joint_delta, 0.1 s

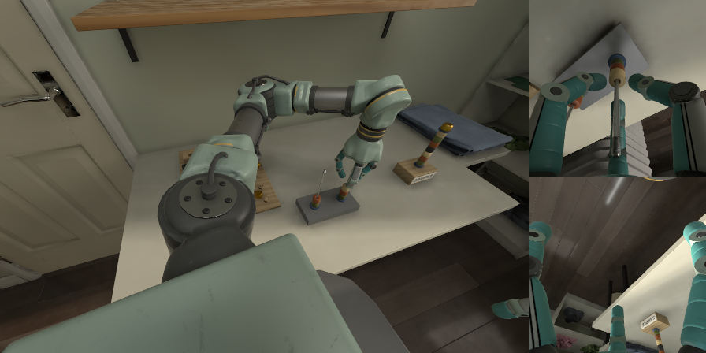R joints 116 18 -102 100 -96 99 138, 451 -34 227, 0 0 -100, 0 100 0, 142, tips 0 -82 147, 71 41 147, -71 41 147. L joints 81 64 -74 111 -133 123 -8, 442 357 122, 0 0 -100, 98 -21 0, 29, tips 0 22 146, 20 -11 147, -20 -11 146. Torso joints 253. Base. Head 67 46. Camera 57 77 550, 26 64 -72, 92 -38 0

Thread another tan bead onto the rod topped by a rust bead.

L605492483482507596444501t500500500i500500500m500500500 B500500500 E499500
